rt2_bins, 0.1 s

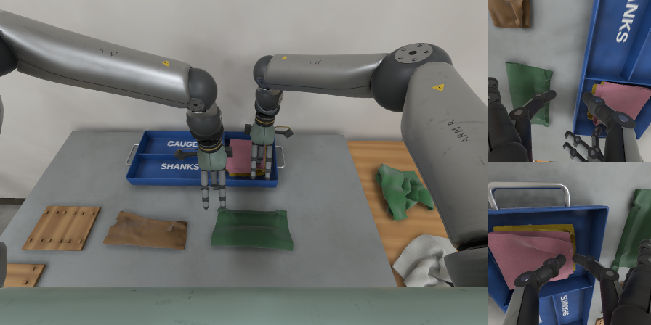R 567 -47 81, -21 10 -97, -98 -3 21, 9, tips 0 -15 144, 23 101 130, 0 12 146, -23 99 133. L 464 81 126, -1 -2 -100, 100 1 -1, 42, tips 0 30 145, 23 -103 129, 0 -29 147, -23 -103 129. Base. Head 0 54. Camera 129 0 669, 58 0 -82, 0 -100 0

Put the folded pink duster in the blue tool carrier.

0 128 128 127 128 128 128 246 128 125 130 128 130 126 128 133 130 128 129 127 126 129 128 129 129 128 162 128 128 128 128 128 128 128 128 128 128 128 128 128 128 128 128 128
